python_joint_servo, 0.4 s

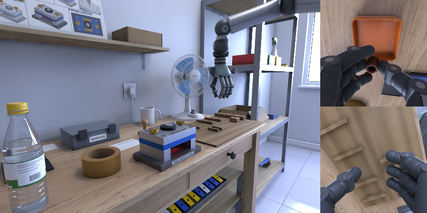R joints 120 50 -131 96 -71 17 -27, 543 -366 932, 0 0 -100, -93 36 0, 36, tips 0 -27 145, 23 26 146, 0 26 147, -23 26 146. L joints 97 40 -133 36 -67 38 -87, 632 557 872, 5 -7 -100, 100 4 5, 12, tips 0 14 145, 23 -8 145, 0 -15 148, -23 -8 145. Torso joints 701. Base. Camera 116 492 1017, 69 -70 -15, -71 -70 -2
right.servo_j([2.096, 0.869, -2.292, 1.673, -1.235, 0.300, -0.472])
right.gripper.move(0.036)
right.move_thumb(0.000, -0.027, 0.145)
right.move_index(0.023, 0.026, 0.146)
right.move_middle(0.000, 0.026, 0.147)
right.move_ring(-0.023, 0.026, 0.146)
left.servo_j([1.702, 0.706, -2.325, 0.620, -1.163, 0.659, -1.516])
left.gripper.move(0.012)
left.move_thumb(0.000, 0.014, 0.145)
left.move_index(0.023, -0.008, 0.145)
left.move_middle(0.000, -0.015, 0.148)
left.move_ring(-0.023, -0.008, 0.145)
torso.move(0.701)
base.move(0.000, 0.000, 0.000)

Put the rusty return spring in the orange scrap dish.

right.servo_j([2.098, 0.869, -2.292, 1.675, -1.236, 0.300, -0.471])
right.move_thumb(0.000, -0.028, 0.144)
left.servo_j([1.643, 0.703, -2.301, 0.597, -1.122, 0.646, -1.505])
left.gripper.move(0.000)
left.move_thumb(0.000, 0.008, 0.143)
left.move_index(0.023, -0.009, 0.145)
left.move_middle(0.000, -0.005, 0.144)
